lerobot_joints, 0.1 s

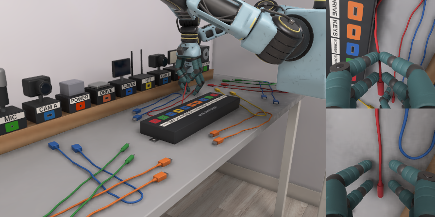R joints 103 -2 -125 59 118 -71 32, 550 -13 16, 2 -7 -100, 94 33 0, 24, tips 19 -20 131, 19 20 131, -19 20 131, -19 -20 131. L joints 125 36 -123 108 114 -73 -101, 444 134 111, 0 0 -100, 94 33 0, 0, tips 19 4 130, 19 -9 129, -19 -9 129, -19 9 129. Torso joints 579. Base. Camera -287 977 369, 68 -66 -32, -70 -72 0
{"right_j1.pos": 103.2, "right_j2.pos": -1.8, "right_j3.pos": -125.1, "right_j4.pos": 58.7, "right_j5.pos": 117.7, "right_j6.pos": -70.8, "right_j7.pos": 32.1, "right_grip.pos": 21, "right_thumb_x.pos": 18.6, "right_thumb_y.pos": -20.0, "right_thumb_z.pos": 131.1, "right_index_x.pos": 18.6, "right_index_y.pos": 20.1, "right_index_z.pos": 131.1, "right_middle_x.pos": -18.6, "right_middle_y.pos": 20.0, "right_middle_z.pos": 131.2, "right_ring_x.pos": -18.6, "right_ring_y.pos": -20.0, "right_ring_z.pos": 131.2, "left_j1.pos": 125.0, "left_j2.pos": 35.6, "left_j3.pos": -122.6, "left_j4.pos": 107.6, "left_j5.pos": 114.3, "left_j6.pos": -72.8, "left_j7.pos": -100.5, "left_grip.pos": 0, "left_thumb_x.pos": 18.5, "left_thumb_y.pos": 4.4, "left_thumb_z.pos": 129.9, "left_index_x.pos": 18.6, "left_index_y.pos": -8.7, "left_index_z.pos": 129.0, "left_middle_x.pos": -18.6, "left_middle_y.pos": -8.6, "left_middle_z.pos": 129.3, "left_ring_x.pos": -18.6, "left_ring_y.pos": 8.5, "left_ring_z.pos": 129.3, "t1.pos": 579.2, "forward.pos": 0.0, "left.pos": 0.0, "turn_left.pos": 0.0}

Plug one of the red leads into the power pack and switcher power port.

{"right_j1.pos": 103.0, "right_j2.pos": -2.0, "right_j3.pos": -125.2, "right_j4.pos": 58.4, "right_j5.pos": 117.6, "right_j6.pos": -70.9, "right_j7.pos": 32.0, "right_grip.pos": 0, "right_thumb_x.pos": 18.6, "right_thumb_y.pos": -2.0, "right_thumb_z.pos": 128.1, "right_index_x.pos": 18.6, "right_index_y.pos": 5.6, "right_index_z.pos": 128.6, "right_middle_x.pos": -18.6, "right_middle_y.pos": 20.3, "right_middle_z.pos": 131.2, "right_ring_x.pos": -18.6, "right_ring_y.pos": -20.3, "right_ring_z.pos": 131.2, "left_j1.pos": 125.0, "left_j2.pos": 35.5, "left_j3.pos": -122.6, "left_j4.pos": 107.5, "left_j5.pos": 114.4, "left_j6.pos": -72.8, "left_j7.pos": -100.6, "left_grip.pos": 0, "left_thumb_x.pos": 18.6, "left_thumb_y.pos": 1.5, "left_thumb_z.pos": 128.7, "left_index_x.pos": 18.6, "left_index_y.pos": -4.0, "left_index_z.pos": 127.5, "left_middle_x.pos": -18.6, "left_middle_y.pos": 8.1, "left_middle_z.pos": 120.4, "left_ring_x.pos": -18.6, "left_ring_y.pos": -8.2, "left_ring_z.pos": 120.4, "t1.pos": 579.0, "forward.pos": -0.1, "left.pos": 0.0, "turn_left.pos": 0.0}
